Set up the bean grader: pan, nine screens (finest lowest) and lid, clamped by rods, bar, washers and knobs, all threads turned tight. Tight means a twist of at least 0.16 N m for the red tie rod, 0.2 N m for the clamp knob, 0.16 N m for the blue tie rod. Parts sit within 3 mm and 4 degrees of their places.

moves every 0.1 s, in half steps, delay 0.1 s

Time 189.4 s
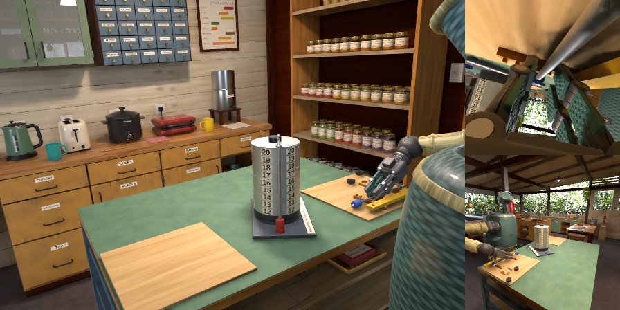C516 R616619531429556457552500415023e745560478

hold
R499498498500500500477
hold
hold
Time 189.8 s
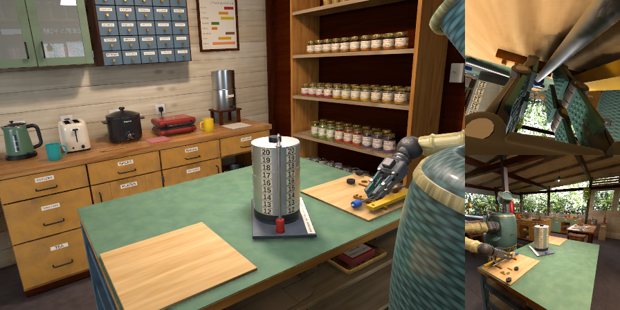C516 R616619531429556457552500415013e744560478

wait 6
R498498501
hold
hold
R499476498
R496452499500496500500
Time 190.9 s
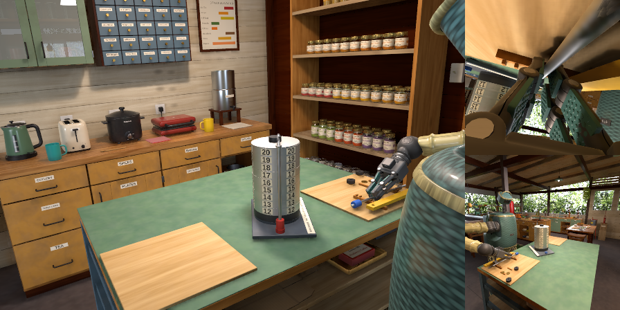C516 R616619531430556457552500415009e744560479

R484438501504484494500
R468436507509470489500e444446545
R451450511515454482500e410438569
R439468513519444481500e384432580
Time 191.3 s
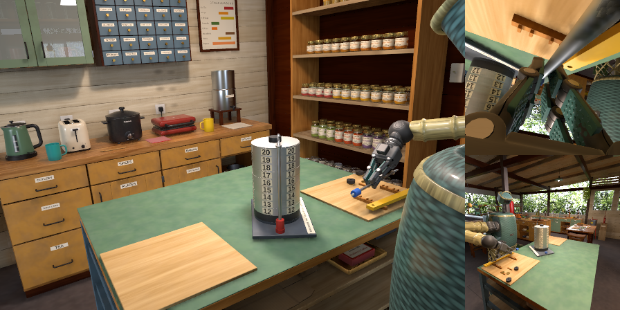C516 R612606532440562449565500424009e739553483

R433476515523440481500e370428577
R433476515528436482500e367432567
R433476515529434486500
R432478517530436490500
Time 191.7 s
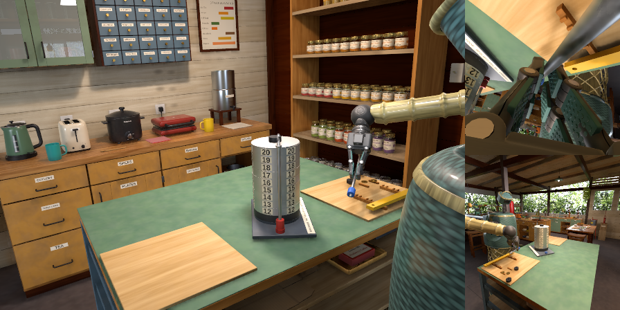C516 R599601536476578442592500462009e712538499

R432476517532436495500
R434476517533436497500e402460521
R436478516532436502500e417470516
R436480518532436506500e431474509
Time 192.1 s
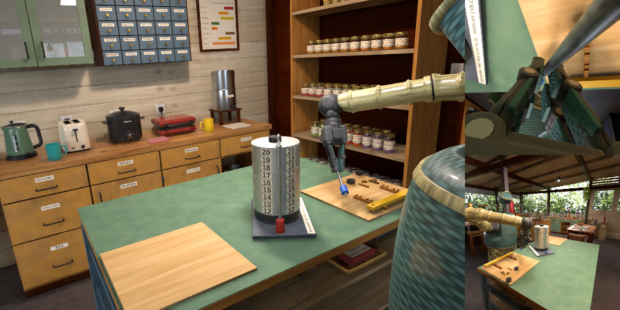C516 R584596540504591458600500509009e688528506

R438480515531436510500e446478504
R439480515530434513500e460482501
R441482514527434516500e473488501
R441484514526436521500e486498503
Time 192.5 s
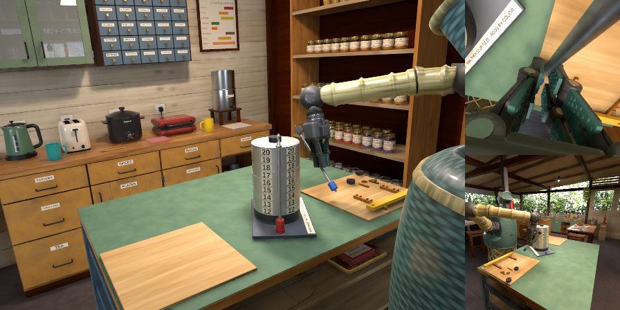C516 R571591544511598483583500555009e675523508

R443486513523436524500e499508504
R444484511520436527500e506514506
R444486509516436528500e513524508
R444488511513434531500e517534511
